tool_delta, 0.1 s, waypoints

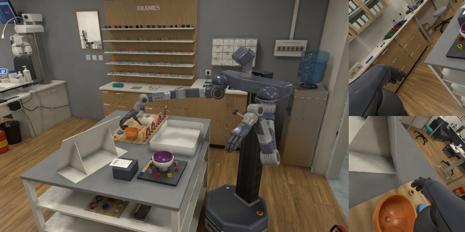R -343 742 1623, 1 100 0, -97 1 -26, 96, tips 15 -28 113, 21 122 113, 4 122 115, -13 123 111, -29 119 91. L 303 625 1080, -17 98 -14, 73 22 65, 96, tips 15 12 123, 21 -106 124, 4 -106 125, -13 -107 122, -28 -104 102. Base. Camera 1688, -1 38 93, 100 2 0

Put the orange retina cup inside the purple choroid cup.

R497501507499500500500t500500500i500500500m500500500r500500500l500500501 L499500500500500499500 B501500500
